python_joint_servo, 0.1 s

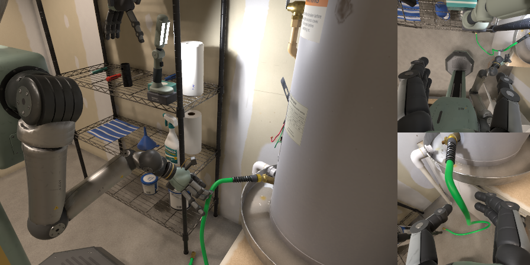R joints -18 -8 2 125 60 -44 63, 423 -425 712, 51 -58 -63, -74 -68 3, 43, tips 0 -32 144, 23 30 146, 0 29 146, -23 102 130. L joints 157 -15 -134 65 -75 83 -118, 483 -46 1213, 0 0 -100, 0 -100 0, 126, tips 0 76 145, 23 -74 147, 0 -74 147, -23 -74 147. Torso joints 624. Camera -194 -815 1355, 73 49 -48, 55 -83 0
right.servo_j([-0.306, -0.142, 0.039, 2.190, 1.040, -0.776, 1.103])
right.gripper.move(0.043)
right.move_thumb(0.000, -0.032, 0.144)
right.move_index(0.023, 0.030, 0.146)
right.move_middle(0.000, 0.029, 0.146)
right.move_ring(-0.023, 0.102, 0.130)
left.servo_j([2.737, -0.265, -2.344, 1.136, -1.315, 1.452, -2.060])
left.gripper.move(0.126)
left.move_thumb(0.000, 0.076, 0.145)
left.move_index(0.023, -0.074, 0.147)
left.move_middle(0.000, -0.074, 0.147)
left.move_ring(-0.023, -0.074, 0.147)
torso.move(0.624)

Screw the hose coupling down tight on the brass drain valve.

right.servo_j([-0.105, -0.146, 0.007, 2.113, 1.315, -0.714, 0.722])
right.gripper.move(0.046)
right.move_thumb(0.000, -0.033, 0.145)
right.move_index(0.023, 0.031, 0.146)
right.move_middle(0.000, 0.031, 0.146)
right.move_ring(-0.023, 0.103, 0.129)
left.servo_j([2.738, -0.265, -2.345, 1.135, -1.315, 1.453, -2.060])
